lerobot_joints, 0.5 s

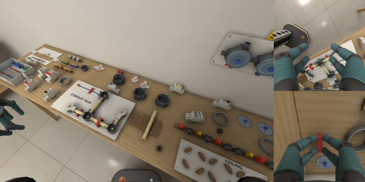R joints 92 92 -138 45 126 -59 -121, 210 -750 890, 0 0 -100, 44 90 0, 7, tips 19 -11 131, 19 12 131, -19 12 131, -19 -11 131. L joints 67 113 -67 127 -82 85 47, 299 443 1073, 0 0 -100, 85 53 0, 51, tips 18 33 131, 19 -33 131, -19 -33 131, -19 33 131. Torso joints 783. Base. Head 0 52. Camera 127 -1 1477, 61 0 -79, 0 -100 0
{"right_j1.pos": 92.4, "right_j2.pos": 92.1, "right_j3.pos": -137.9, "right_j4.pos": 45.0, "right_j5.pos": 125.9, "right_j6.pos": -59.5, "right_j7.pos": -121.1, "right_grip.pos": 6, "right_thumb_x.pos": 18.6, "right_thumb_y.pos": -10.6, "right_thumb_z.pos": 130.7, "right_index_x.pos": 18.6, "right_index_y.pos": 12.5, "right_index_z.pos": 131.3, "right_middle_x.pos": -18.6, "right_middle_y.pos": 12.1, "right_middle_z.pos": 130.9, "right_ring_x.pos": -18.6, "right_ring_y.pos": -11.0, "right_ring_z.pos": 130.9, "left_j1.pos": 66.5, "left_j2.pos": 113.0, "left_j3.pos": -67.5, "left_j4.pos": 127.3, "left_j5.pos": -82.4, "left_j6.pos": 85.1, "left_j7.pos": 47.5, "left_grip.pos": 45, "left_thumb_x.pos": 18.1, "left_thumb_y.pos": 33.5, "left_thumb_z.pos": 131.4, "left_index_x.pos": 18.6, "left_index_y.pos": -33.2, "left_index_z.pos": 130.9, "left_middle_x.pos": -18.6, "left_middle_y.pos": -33.2, "left_middle_z.pos": 131.2, "left_ring_x.pos": -18.6, "left_ring_y.pos": 32.9, "left_ring_z.pos": 130.8, "t1.pos": 783.5, "forward.pos": 0.0, "left.pos": 0.0, "turn_left.pos": 0.0, "pan.pos": -0.1, "tilt.pos": 52.1}

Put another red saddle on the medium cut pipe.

{"right_j1.pos": 87.7, "right_j2.pos": 111.5, "right_j3.pos": -104.1, "right_j4.pos": 74.1, "right_j5.pos": 95.7, "right_j6.pos": -74.8, "right_j7.pos": -107.2, "right_grip.pos": 0, "right_thumb_x.pos": 18.6, "right_thumb_y.pos": 5.4, "right_thumb_z.pos": 123.6, "right_index_x.pos": 18.6, "right_index_y.pos": -12.5, "right_index_z.pos": 118.3, "right_middle_x.pos": -18.6, "right_middle_y.pos": -10.9, "right_middle_z.pos": 119.0, "right_ring_x.pos": -18.6, "right_ring_y.pos": 11.6, "right_ring_z.pos": 118.3, "left_j1.pos": 66.5, "left_j2.pos": 113.0, "left_j3.pos": -67.5, "left_j4.pos": 127.3, "left_j5.pos": -82.4, "left_j6.pos": 85.1, "left_j7.pos": 47.4, "left_grip.pos": 46, "left_thumb_x.pos": 18.1, "left_thumb_y.pos": 33.4, "left_thumb_z.pos": 131.5, "left_index_x.pos": 18.6, "left_index_y.pos": -33.6, "left_index_z.pos": 131.0, "left_middle_x.pos": -18.6, "left_middle_y.pos": -33.2, "left_middle_z.pos": 130.7, "left_ring_x.pos": -18.6, "left_ring_y.pos": 33.1, "left_ring_z.pos": 130.4, "t1.pos": 783.5, "forward.pos": 0.0, "left.pos": 0.0, "turn_left.pos": 0.0, "pan.pos": -0.1, "tilt.pos": 52.1}
